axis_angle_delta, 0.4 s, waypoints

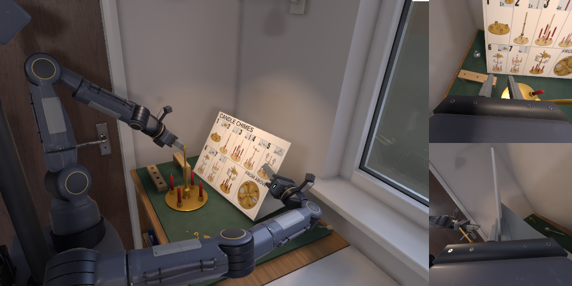R 697 33 191, 1 98 22, 86 10 -50, 3. L 474 312 195, 71 10 -69, 14 -99 0, 32. Base. Camera 133 -667 717, 40 80 -44, 90 -44 2

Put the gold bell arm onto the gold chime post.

right position: -0.2 1.5 3.6; rotation: -0.99 -0.16 0.00 3.8; gripper: 0.0
left position: 0.0 0.0 0.0
base: 0.0 0.0 0.0
